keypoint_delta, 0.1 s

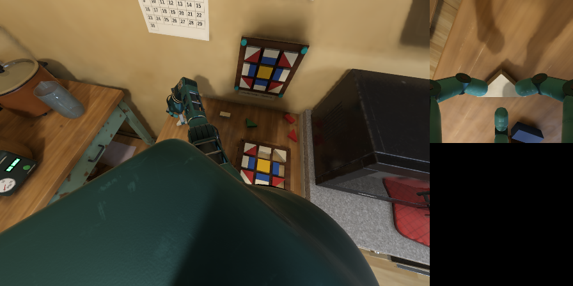R -182 674 508, 0 100 0, 98 0 -21, 40, tips 0 -28 136, 24 14 136, -24 14 136. Base. Head 54 62. Camera 707, 0 89 46, 100 0 0

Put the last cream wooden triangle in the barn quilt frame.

R500508500504500499495500502t500500500i500500500m500500500 B500500500
